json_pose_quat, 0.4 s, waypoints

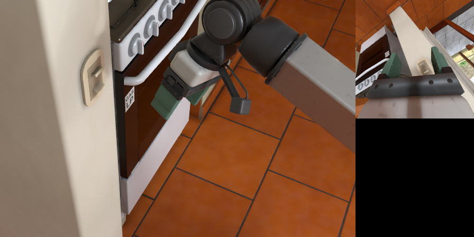R 1002 -141 1048, 32 24 -91, 24 91 33, 70. Camera 763 423 1693, 25 -61 -75, -90 -43 5
{"arm": {"position": [1.002, -0.141, 1.048], "rotation": [0.145, 0.145, 0.968, 0.147], "gripper": 0.070}}

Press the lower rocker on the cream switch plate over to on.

{"arm": {"position": [1.044, -0.143, 1.031], "rotation": [0.274, 0.273, 0.880, 0.275]}}
